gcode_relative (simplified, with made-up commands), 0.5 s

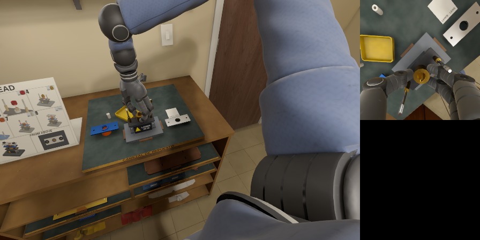R 642 -196 121, -1 0 -100, -90 -43 1, 27, tips 0 -25 176, 15 24 178, -15 25 178. Base. Camera 123 -52 588, 58 -41 -70, -57 -82 0

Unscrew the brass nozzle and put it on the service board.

G91 G1 X-0.3 Y-3.0 Z0.1 A-0.1 B-0.2 C-45.4 S30.2
M100 (thumb) 0.0 -1.0 0.1
M100 (index) 0.0 2.4 0.3
M100 (middle) 0.0 1.0 0.1
